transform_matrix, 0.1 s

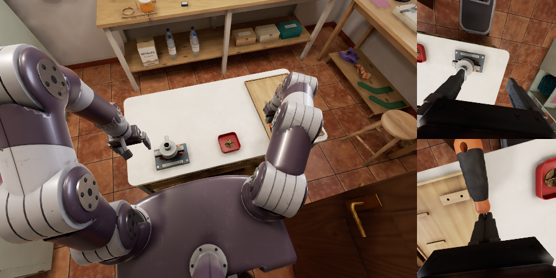R 465 -460 113, -1 3 -100, 4 100 3, 5. L 357 187 315, 1 0 -100, -1 100 0, 94. Base. Head -13 63. Camera 5 -17 973, 44 -10 -89, -23 -97 0
right matrix: -0.999 0.037 -0.010 0.465 0.037 0.999 0.026 -0.460 0.011 0.026 -1.000 0.113; gripper: 0.005
left matrix: -1.000 -0.008 0.008 0.357 -0.008 1.000 -0.001 0.187 -0.008 -0.001 -1.000 0.315; gripper: 0.094
base: 0.000 0.000 0.000
head: -0.235 1.098

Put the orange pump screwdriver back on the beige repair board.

right matrix: -1.000 0.006 -0.009 0.467 0.006 1.000 0.001 -0.469 0.009 0.001 -1.000 0.111; gripper: 0.000
